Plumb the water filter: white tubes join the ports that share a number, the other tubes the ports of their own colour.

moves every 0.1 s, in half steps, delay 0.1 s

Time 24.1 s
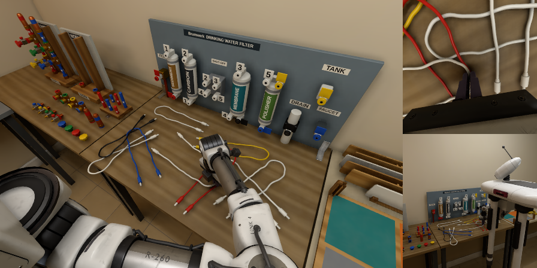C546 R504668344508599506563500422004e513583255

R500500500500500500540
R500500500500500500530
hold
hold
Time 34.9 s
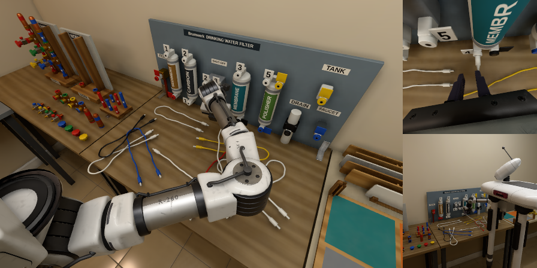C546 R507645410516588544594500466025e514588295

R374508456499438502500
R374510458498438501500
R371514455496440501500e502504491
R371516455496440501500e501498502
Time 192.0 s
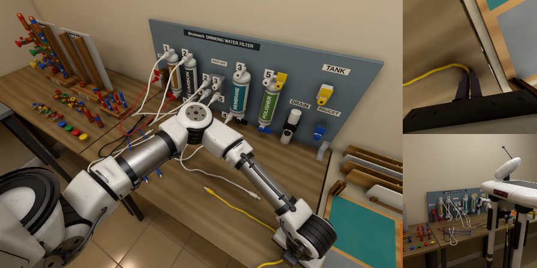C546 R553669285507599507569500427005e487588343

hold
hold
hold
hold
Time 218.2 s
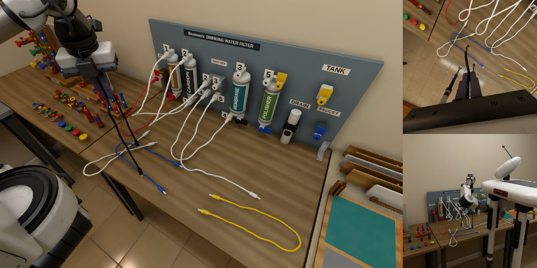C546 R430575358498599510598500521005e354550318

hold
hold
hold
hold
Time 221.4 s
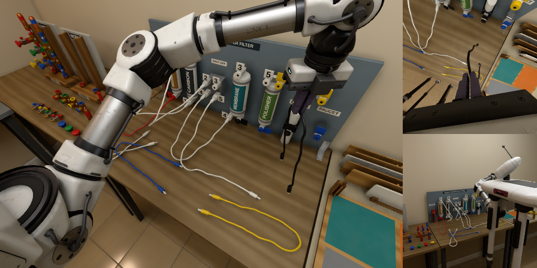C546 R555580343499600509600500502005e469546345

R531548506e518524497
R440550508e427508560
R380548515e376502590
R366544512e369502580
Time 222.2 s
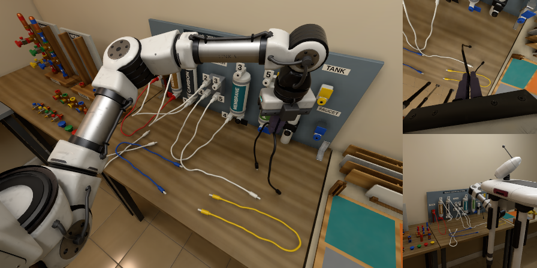C546 R538599344500599511600500500005e450551356

R384576507e386530530
R390584508e390538524
R398592505e401542517
R406598505e410542511
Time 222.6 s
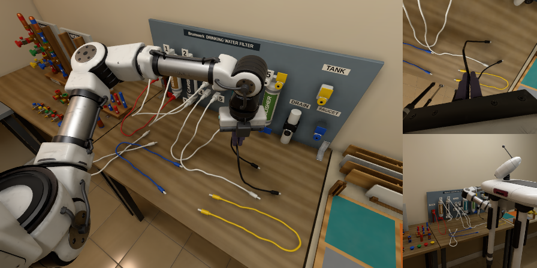C546 R515613345500599510600500500005e428557362

R416604503e417542506
R424610502e429550505
R432616502e441554504
R440618502e449554502
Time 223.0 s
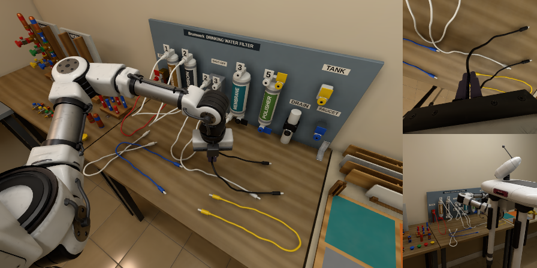C546 R497634345500599510600500500005e411566364

R451620501e463556502
R461616501e476558503
R473596499e482550503
R483572498e492538502
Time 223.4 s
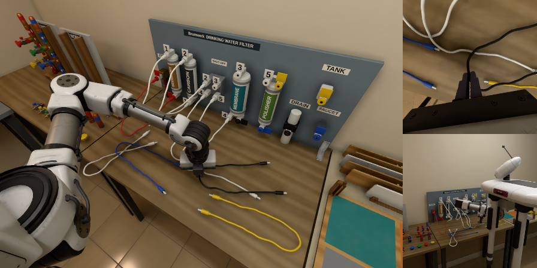C546 R487658345500600510600500500005e403577364

R492538500e494518502
hold
hold
hold
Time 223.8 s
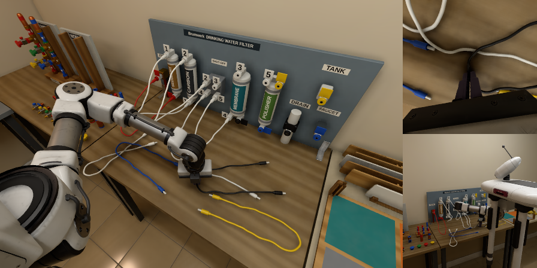C546 R484667345500600510600500500005e402582364

hold
hold
R500498500
hold
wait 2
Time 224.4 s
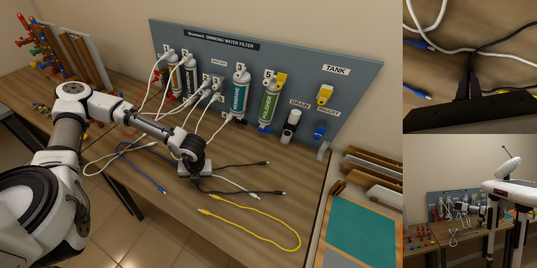C546 R484667345500600510600500500005e402582364

R500500500500498500540
R500500500500498500540
R500500500500500500540
R500500500500500500540
R500500500500500500538
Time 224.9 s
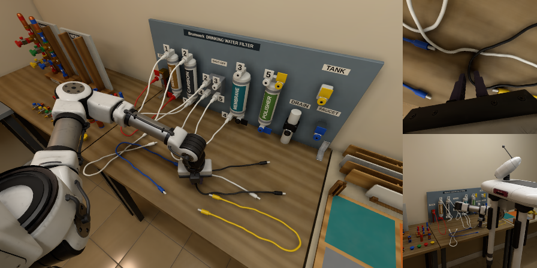C546 R484667345500600510600500500027e402582364

hold
hold
hold
hold
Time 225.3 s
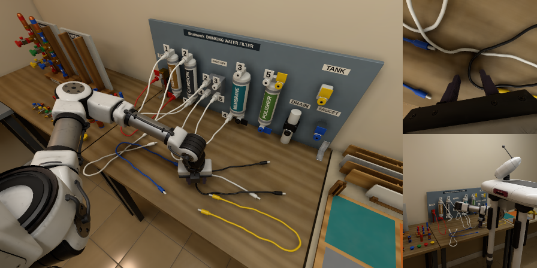C546 R484667345500600510600500500050e402582364

hold
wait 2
R506500500
R518500499
R520480499498500499500
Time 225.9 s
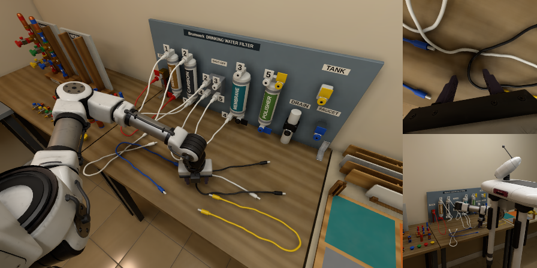C546 R485667345500600510600500501058e402582364

R512444497491500498500
R506408500489504499500e487458491
R513388503492510500500e492442492
R534406511502524499500
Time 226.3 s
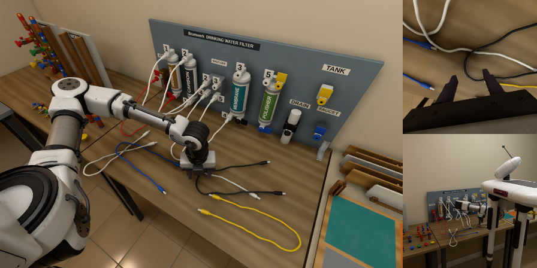C546 R488654345501600505600499499058e402579364

R563446524516542498500
R584482535528558494500
R596502538529564492500e567492510
R597510537524566489500e562504508
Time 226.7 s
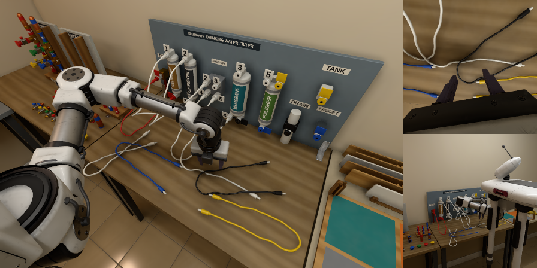C546 R501644350506599516595499469058e410572365

R601512534520568488500e550510507
R603510534515568487500
R603510534513568488500
R605508533511568487500
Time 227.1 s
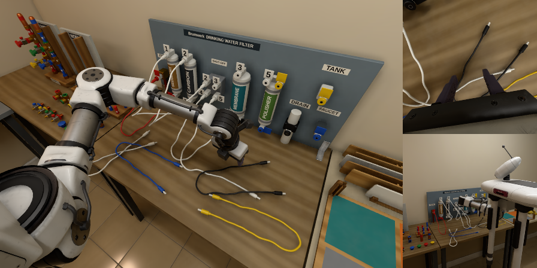C546 R521646357522595521571500429058e421573366

R604510531508568485500e538534504
R602514530508566483500e536534502
R594518526505564482500
R574524519504554484500
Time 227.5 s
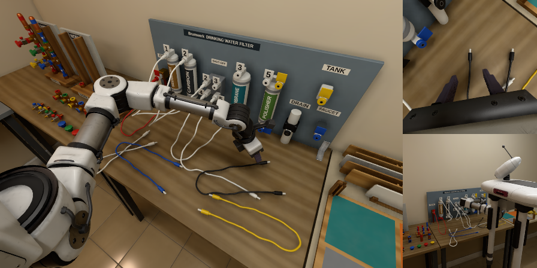C546 R541649363538591513532500405058e429580367

R545530512503542489500
R522526504502526493500
R507514502499512498500
hold
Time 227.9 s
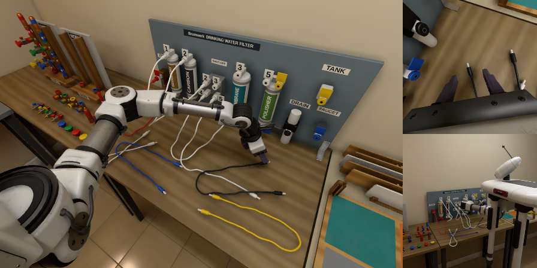C546 R550654365546589503506500400058e433589367

R500500500500500500500
hold
hold
hold
R507520504500492500467
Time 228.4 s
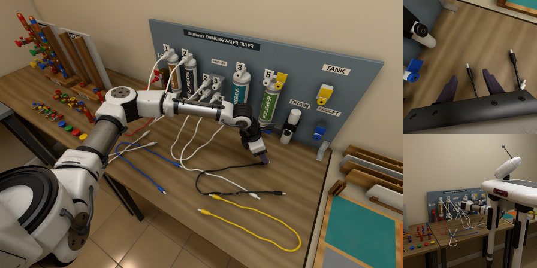C546 R550654365546589503505500400058e433589367

R512540507500486500500e516516498
R514558505500486500500e518522497
R509560504500492500500e518522497
R505556503500496500500
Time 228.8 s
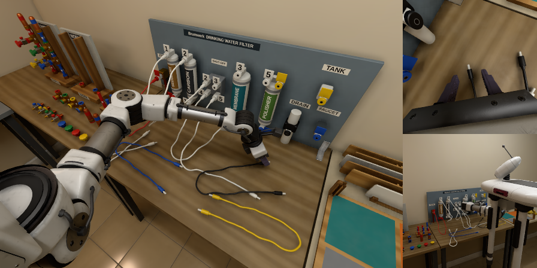C546 R552662366546589506513500401045e436592367

R502542501
R500524500
hold
hold
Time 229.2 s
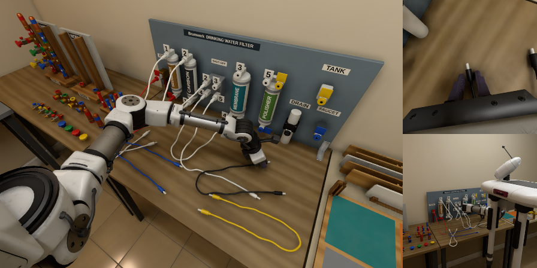C546 R552669367546589507514500401025e438596366

hold
hold
R500502500500500500475
hold
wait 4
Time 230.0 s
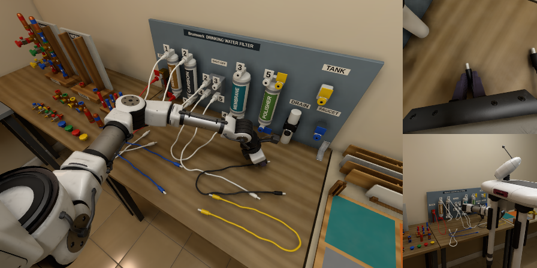C546 R552669367546588507514500401013e437596366

R500488500500498500500
R500460500500496500500
R488440518499484498500
R467440545499464498500e466462505
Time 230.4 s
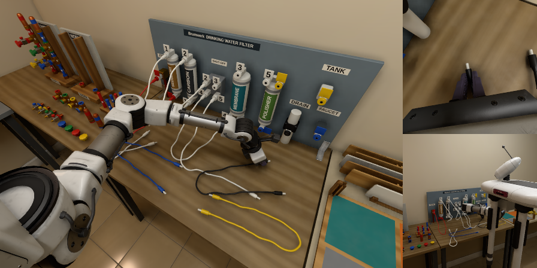C546 R552666367546589507515500401012e437595366

R443458572499448498500e450462506
R430474586500444500500e447470504
R421488590501442502500e447486502
R421488588501442502500e454486500
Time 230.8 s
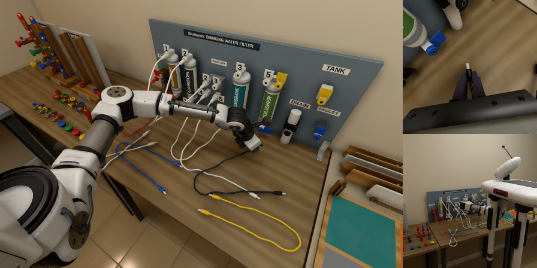C546 R542657379543588521544500410012e429589367

R422490584500442500500e458486499
R425490581500446500500e466490499
R443494572500456500500e481494499
R471496560501470502500
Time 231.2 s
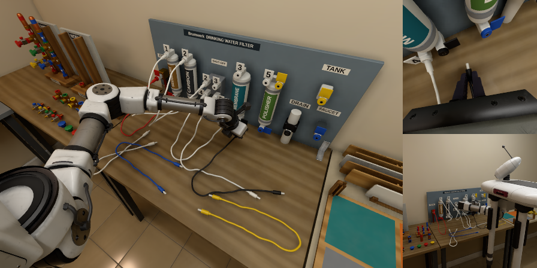C546 R527655396531588535575500434012e420586367

R492500539501484502500
R501496518500494500500
hold
hold
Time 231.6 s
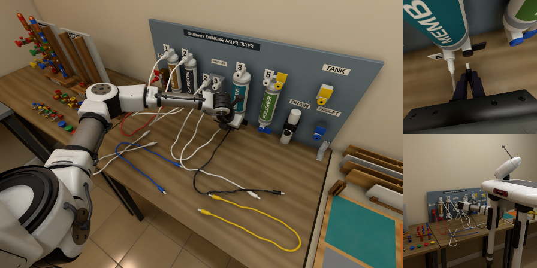C546 R523654404525588540584500446012e420586367

hold
hold
hold
R509500504
R518500505
